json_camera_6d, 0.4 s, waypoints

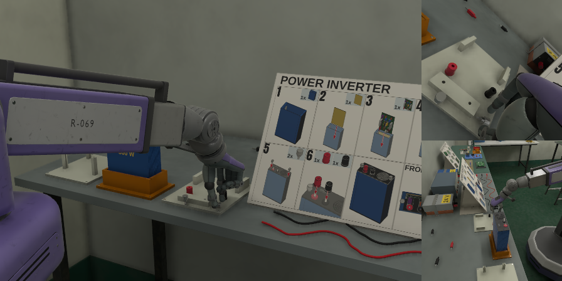R 17 133 1311, 0 96 27, 49 -23 84, 7, tips 15 29 122, 15 66 123, 6 36 87, -8 31 78, -18 32 70. Base. Camera 535, -2 -96 -29
{"arm": {"position": [0.017, 0.133, 1.311], "rotation": [-0.874, -0.128, 0.469, 0.486, -0.234, 0.842], "gripper": 0.007, "thumb": [0.015, 0.029, 0.122], "index": [0.015, 0.066, 0.123], "middle": [0.006, 0.036, 0.087], "ring": [-0.008, 0.031, 0.078], "little": [-0.018, 0.032, 0.070]}, "base": [0.000, 0.000, 0.000]}

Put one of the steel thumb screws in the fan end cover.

{"arm": {"position": [0.018, 0.136, 1.312], "rotation": [-0.878, -0.140, 0.457, 0.478, -0.228, 0.848], "gripper": 0.007, "thumb": [0.015, 0.030, 0.122], "index": [0.015, 0.064, 0.123], "middle": [0.006, 0.036, 0.087], "ring": [-0.008, 0.031, 0.077], "little": [-0.018, 0.032, 0.070]}, "base": [0.000, 0.000, 0.000]}
